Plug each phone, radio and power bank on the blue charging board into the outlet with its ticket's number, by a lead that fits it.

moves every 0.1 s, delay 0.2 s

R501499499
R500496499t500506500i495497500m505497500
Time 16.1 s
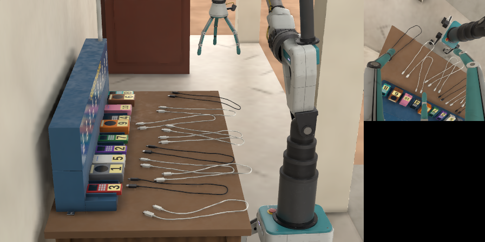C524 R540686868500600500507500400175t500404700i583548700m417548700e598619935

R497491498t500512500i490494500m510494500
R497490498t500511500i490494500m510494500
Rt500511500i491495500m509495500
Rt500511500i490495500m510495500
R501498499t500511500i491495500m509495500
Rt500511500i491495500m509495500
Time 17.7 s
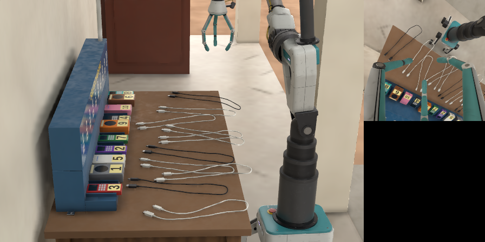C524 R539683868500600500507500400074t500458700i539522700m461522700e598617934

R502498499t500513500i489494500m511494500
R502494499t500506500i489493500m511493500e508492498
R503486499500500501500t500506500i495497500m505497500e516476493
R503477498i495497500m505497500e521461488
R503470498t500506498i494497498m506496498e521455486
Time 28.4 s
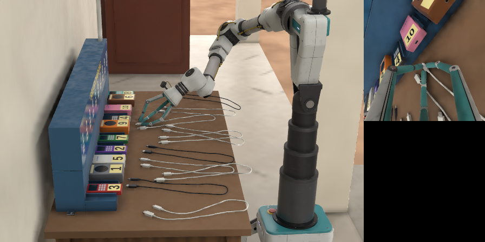C524 R460757835423561479558580516013t500488699i512505699m488505699e559684924

Rt500508497
Ri484495494m516495494
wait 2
R502492499500501500500t500507497i480493491m520493491
R504485500500503500500i479493491m521493491
R506476504500508500500
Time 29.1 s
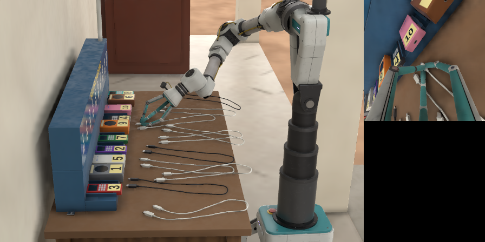C524 R460758835423561479558580516003t500496696i510501698m490502698e559685924

R507472508501512500500i478493491
R505474514501515500500m521493491
R501478519501515500500
R495487518500512500500
R491493515500508500500m522493491
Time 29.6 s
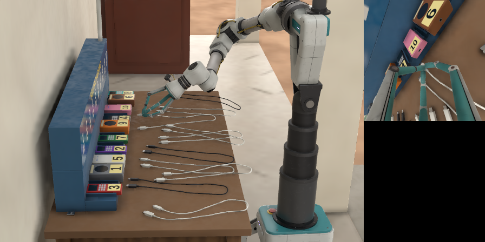C524 R462748840421561491560579507003t500497696i510501698m490501698e559683925

R493497508
Ri478494491
hold
Rm522494491
hold
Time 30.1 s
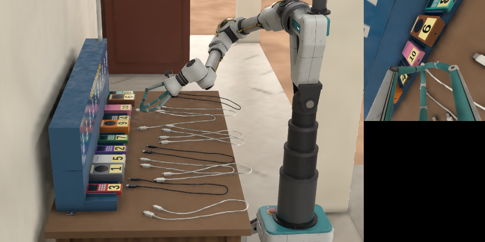C524 R459746845421561498561579501002t500497696i510501698m490501698e558682925

R500499499t500507497i476493490m524493490
R497498498501500500500t500508497i475492489m525492489
R493498498502500500500i474492489
R491498498
R492499499m526492489
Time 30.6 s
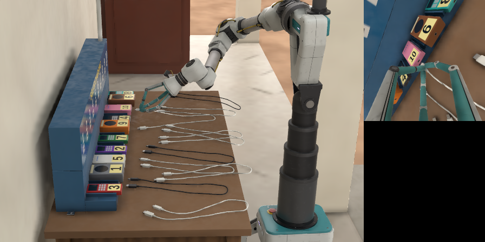C524 R458746845421561498561579502002t500497695i510501698m490502698e558682924

R494498499501500501500
R495498499
R495498498
R495498499
R494498499i473492488
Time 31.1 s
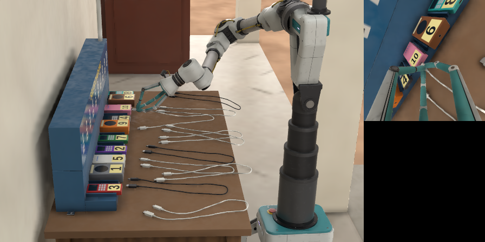C524 R455746845420561499560580503002t500498695i510502698m490502698e556682923

R493498499i474492488m526492488
R492498499t500506498i474492489
R492498500t500505498
R492498500
R495499500
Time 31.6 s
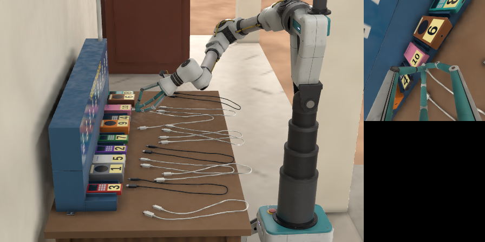C524 R454746845420561499561579503001t500499695i510504698m490503698e555682922

R498499499m526491489
R501500499t500504499
hold
Rm527491489
Ri473491488m527492488
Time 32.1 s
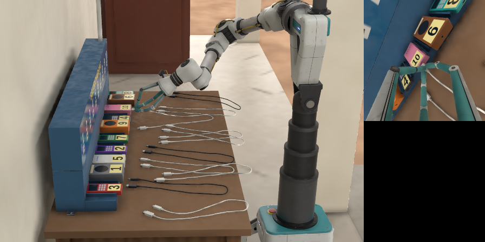C524 R453746845420561499561580503001t500499695i510503698m490503698e555682922

hold
Ri474492488
R501499499
hold
Ri473492488
Rm528492488
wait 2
Rm527493488
hold
Rt500504498i475491489m525491489
Rt500502499i487497495m513497495
Rt500500501i500501500m500501500
Rt500499500i501501500m499501500
Rt500498500i501501500m499501500
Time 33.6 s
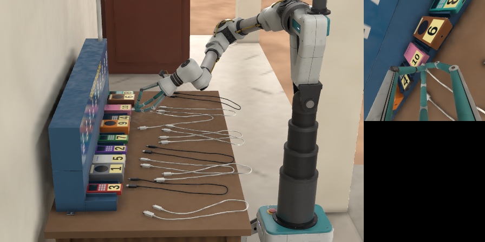C524 R453746845420560499560580503003t500498695i510503698m490503698e555682922

Rt500497500i501501500m499501500
Rt500497500i502501500m498501500
Rt500491502i504504501m496504501
Rt500490503
Rt500491503i501503501m498503501
Rt500495501
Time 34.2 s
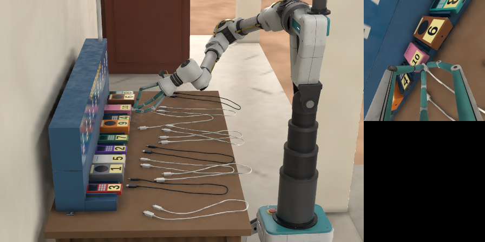C524 R453746845420560499560580503016t500490697i515507699m485507699e555682922

R503493500i500501500
R505484501t500498500
R511478508t500499501
R518479517500501500500
R524485530500502500500
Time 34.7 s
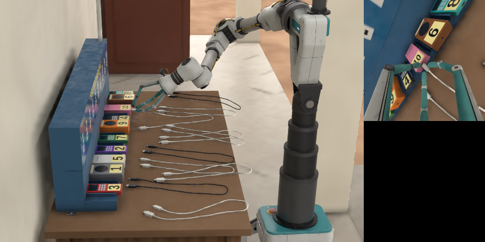C524 R454743845420560499560580503023t500482699i516509699m484509699e556681922

R526492541499504500500
R525497549499506500500
R524500552499507500500
R524504550500507500500
R526509548500506500500
